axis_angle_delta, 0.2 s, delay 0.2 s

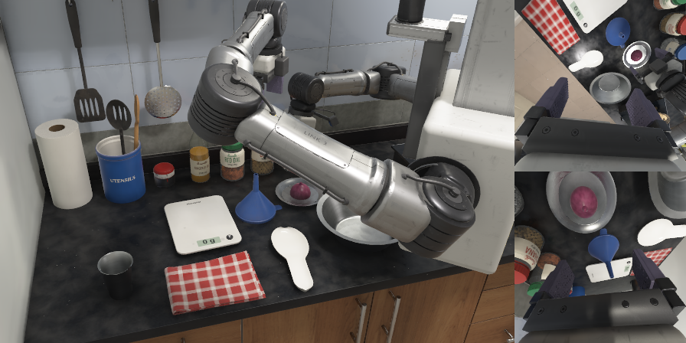R 440 -197 166, 6 26 -96, -75 65 13, 94. L 448 -20 395, 0 0 -100, 0 -100 0, 94. Base. Camera 26 929 849, 36 -77 -54, -90 -43 1

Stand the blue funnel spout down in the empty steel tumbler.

right position: 0.0 6.0 0.0; rotation: -0.26 -0.44 0.86 12.2
left position: 0.0 0.0 0.0; rotation: -0.99 -0.09 0.08 0.1
base: 0.0 0.0 0.0
